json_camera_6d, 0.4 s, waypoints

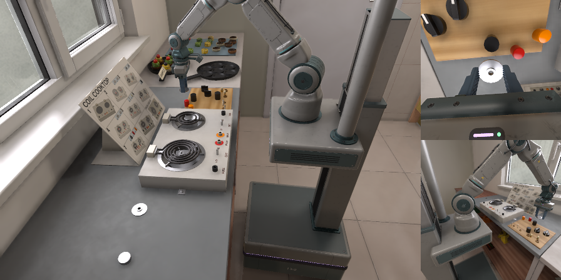R -125 -249 1321, 4 79 61, -12 61 -79, 42. Base. Camera 668, -4 -80 -60
{"arm": {"position": [-0.125, -0.249, 1.321], "rotation": [0.992, 0.038, -0.120, -0.118, 0.607, -0.786], "gripper": 0.042}, "base": [0.000, 0.000, 0.000]}

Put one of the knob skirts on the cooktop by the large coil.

{"arm": {"position": [-0.078, -0.182, 1.176], "rotation": [0.992, 0.034, -0.122, -0.118, 0.604, -0.788], "gripper": 0.036}, "base": [0.000, 0.000, 0.000]}
